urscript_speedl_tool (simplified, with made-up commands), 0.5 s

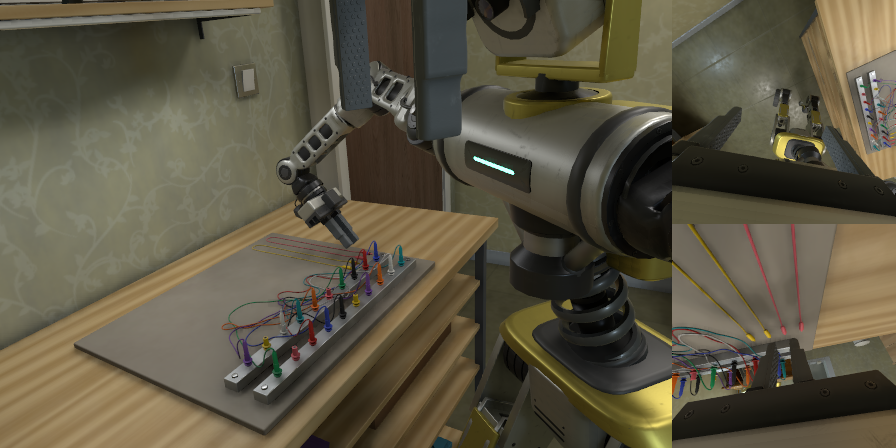R -12 455 1081, 56 74 -37, 55 0 83, 17. L 27 44 308, 0 100 0, -29 0 96, 110. Base. Camera 1312, -3 36 93, 100 10 0

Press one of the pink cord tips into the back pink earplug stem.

right: speedl(in_tool([0.007, 0.004, 0.071, -0.01, 0.00, -0.01]), a=5)
right: rq_move(215)
left: speedl(in_tool([0.000, 0.000, 0.000, 0.00, 0.00, 0.00]), a=5)
left: rq_move(0)
set_base([0.000, 0.000, 0.000])
